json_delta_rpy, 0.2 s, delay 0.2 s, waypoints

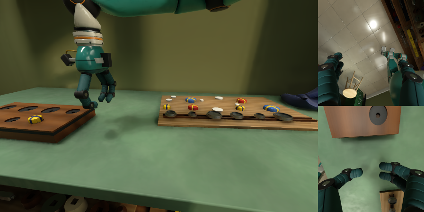R 532 -152 72, 1 0 -100, 66 -75 1, 33, tips 0 -26 129, 12 24 131, -12 25 131. L 271 425 311, -1 1 -100, 12 -99 -1, 126, tips 0 75 145, 12 -74 147, -12 -74 147. Base. Head -40 21. Camera 171 -60 197, 72 -60 -36, -64 -77 0

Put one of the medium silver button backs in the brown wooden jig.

{"right": {"position": {"x": -77.1, "y": -126.0, "z": -17.8}, "rotation": {"roll": 0.1, "pitch": 0.0, "yaw": -0.2}, "grip": 0.27, "thumb": {"thumb_x": 0.0, "thumb_y": -0.2, "thumb_z": 0.0}, "index": {"index_x": 0.0, "index_y": 0.6, "index_z": 0.3}, "middle": {"middle_x": 0.0, "middle_y": 0.1, "middle_z": -0.1}}, "left": {"position": {"x": 0.6, "y": -1.0, "z": 0.8}, "rotation": {"roll": 0.0, "pitch": -0.1, "yaw": 0.0}}, "base": {"forward": 0.0, "left": 0.1, "turn_left": 0.0}}
